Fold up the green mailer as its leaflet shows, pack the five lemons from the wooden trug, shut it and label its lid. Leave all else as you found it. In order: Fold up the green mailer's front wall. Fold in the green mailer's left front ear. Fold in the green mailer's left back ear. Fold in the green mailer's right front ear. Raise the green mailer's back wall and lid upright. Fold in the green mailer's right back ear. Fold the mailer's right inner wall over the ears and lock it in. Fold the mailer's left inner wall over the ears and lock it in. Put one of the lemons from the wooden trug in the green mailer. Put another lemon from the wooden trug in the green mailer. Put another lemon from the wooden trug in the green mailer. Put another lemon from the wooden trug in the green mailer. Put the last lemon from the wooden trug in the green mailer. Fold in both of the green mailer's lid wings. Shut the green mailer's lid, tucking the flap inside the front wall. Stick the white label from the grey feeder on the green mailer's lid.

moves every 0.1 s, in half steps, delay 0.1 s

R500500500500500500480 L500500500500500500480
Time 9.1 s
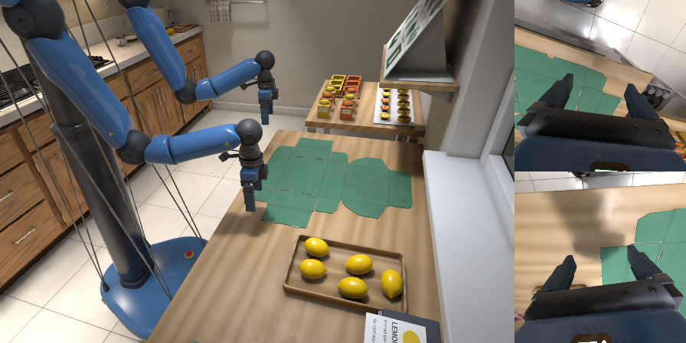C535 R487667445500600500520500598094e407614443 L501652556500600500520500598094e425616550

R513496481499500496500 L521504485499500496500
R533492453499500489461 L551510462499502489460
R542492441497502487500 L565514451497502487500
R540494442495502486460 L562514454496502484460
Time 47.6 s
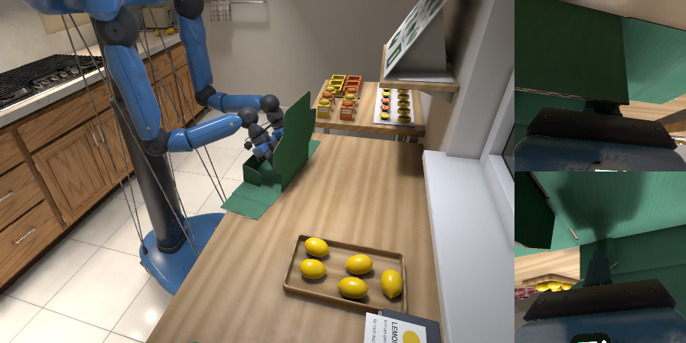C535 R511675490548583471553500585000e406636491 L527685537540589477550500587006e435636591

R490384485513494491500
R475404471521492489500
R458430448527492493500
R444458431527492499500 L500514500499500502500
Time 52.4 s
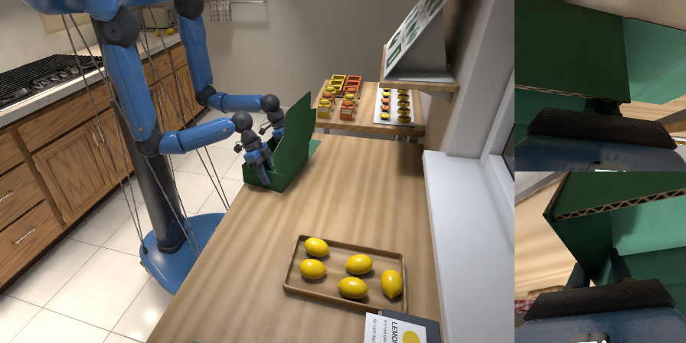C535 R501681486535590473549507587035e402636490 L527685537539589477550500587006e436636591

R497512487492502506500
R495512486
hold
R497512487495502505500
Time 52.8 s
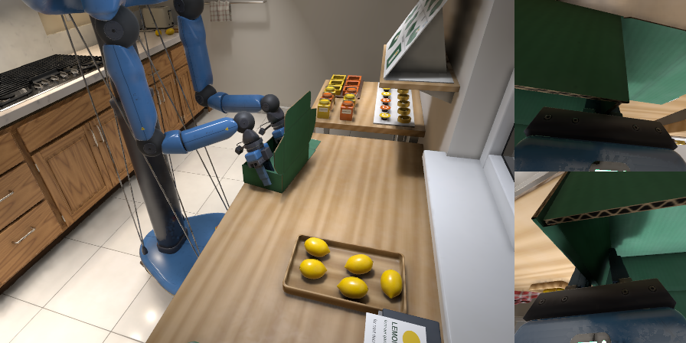C535 R501681485535589472549508587031e402636490 L527685537540589477550500587006e436636591

R497512489499502502500
R499512489502502501500
R498512491502502501500
R500512494502502501500
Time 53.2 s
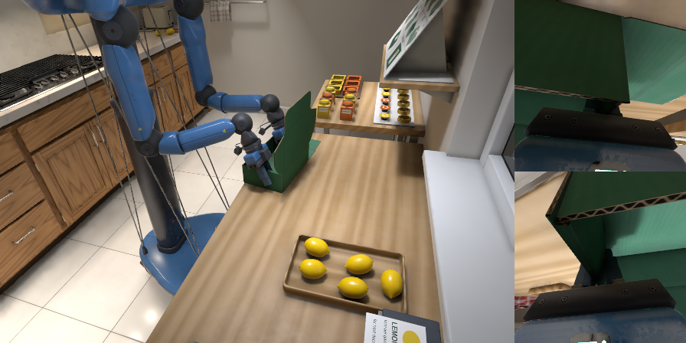C535 R500680484538590476549502587017e400636490 L527685537540589477550500587006e436636591

R501512496502502501500
hold
hold
hold
R505512497497498495507 L500508500500500500507
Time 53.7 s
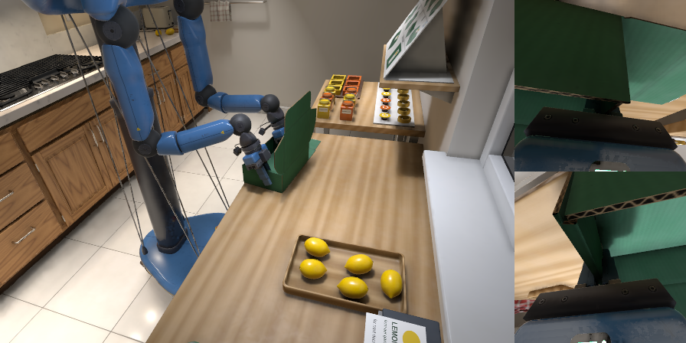C535 R500681484539590478550500587013e399636489 L527685537540589477550500587006e436636591

R507512498495498488500 L500502500
R507520498494498490500
R504528499497498495507
R502528499500500500507
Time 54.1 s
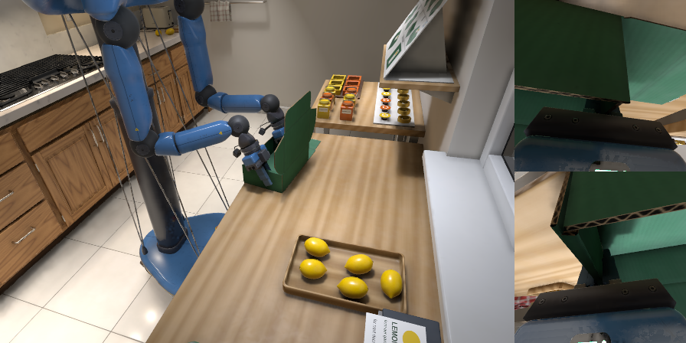C535 R501682484543587475549501587014e396636489 L527685537540589477550500587007e435636591

R500526500498500501500 L501500498500500500507
R501530498491498504507
R499534496485500509500
R500538494481502508507 L502500499500500500507
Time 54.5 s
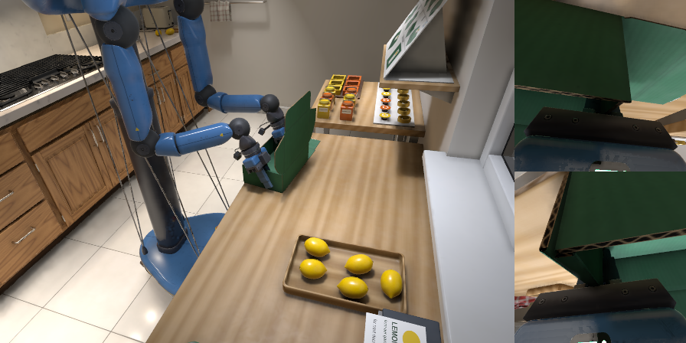C535 R501683484542587474548503588015e397636489 L527685537539589478550500587007e435636591

R500542494480502507507
R499542496482504506507
R501538496485506502507 L504500499500500500522
R501524496490506497507
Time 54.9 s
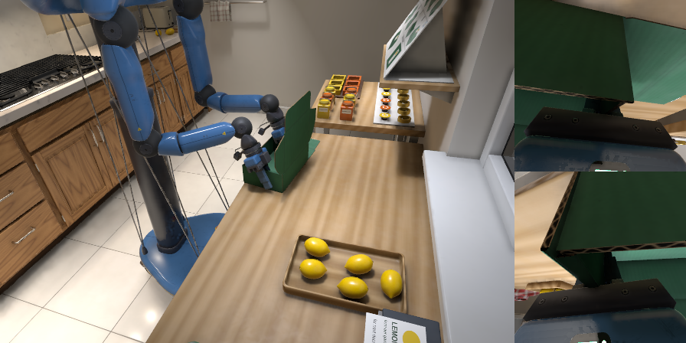C535 R500684483538587470546511588018e400636489 L527685537539589477550500586014e436636591

R502510499497506495500 L506500500
R504506501507506489500
R505502503514504485500 L502498501
R504502501509502488500
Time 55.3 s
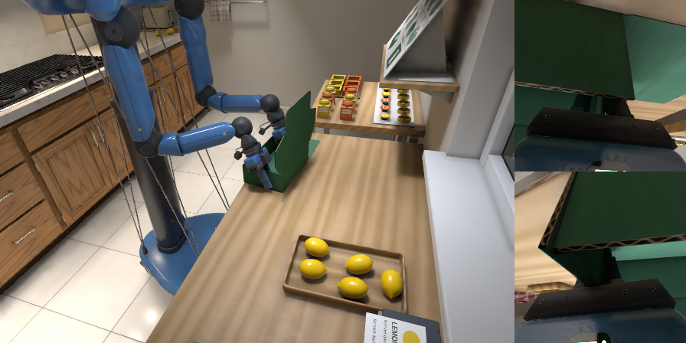C535 R501684484540588473548505587016e398636489 L528685537539589478550500587029e436636591

R502504499504500493507
R500504500
hold
hold
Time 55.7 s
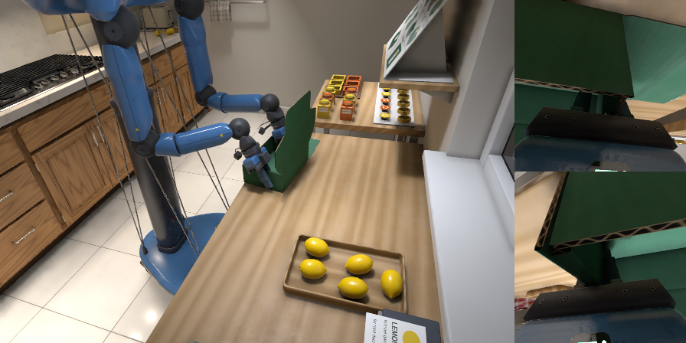C535 R501683484543587476549500587016e397636489 L527685537539589478550500587029e435636591

R501506498499498498507
hold
hold
hold
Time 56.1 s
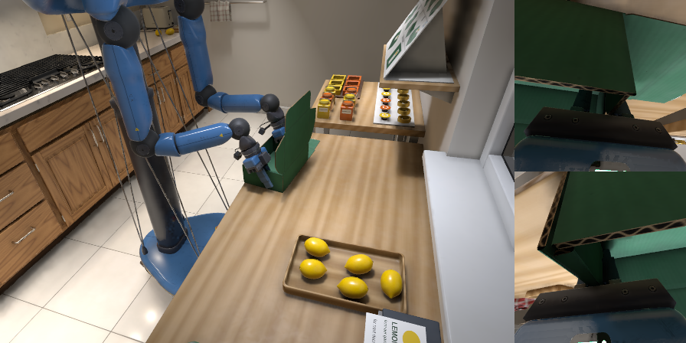C535 R501683484543587476549500587014e397636489 L527685537539589478550500587029e435636591

hold
R499506498499500498490 L501442498
R499504496 L500386500498500501497
R500502485503498497500 L499374502492500506500
R502500469505496495500 L501384504487500511500
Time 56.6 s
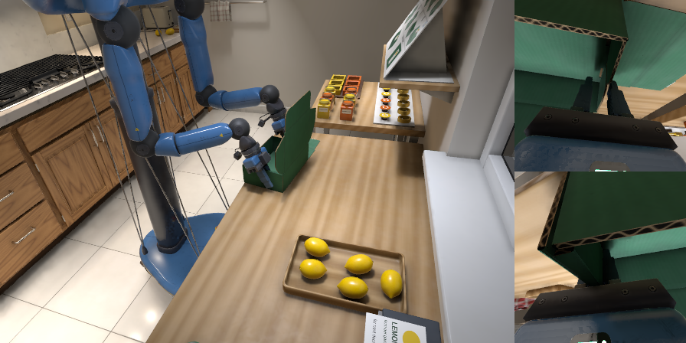C535 R501683483543587476549500587013e396636489 L527669537539589476550502587029e438636590

R503498457510494492500 L508412517479500517500
R505498450513494491500 L513448530473500524487
R506498446515494491500 L516484541468500527500
R506500446515492491500 L516510550464500528495
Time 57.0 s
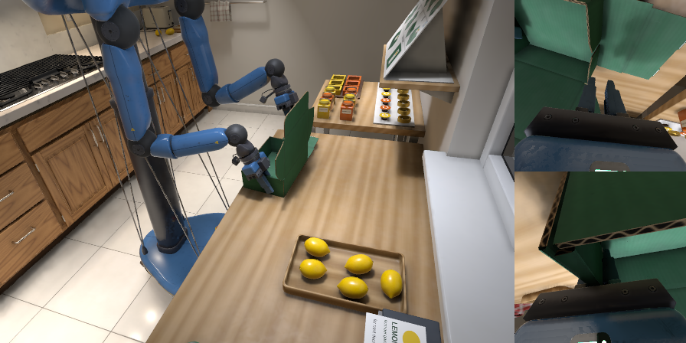C535 R502683473548587486544490589013e394636491 L529653542526588460548524584013e446635589

R506500446514492493500 L517520552461500529500
R506500448512494493500 L516522550461502531493
R505502456512496495500 L517526546461502531500
R505506466509496496500 L517532546461500531500
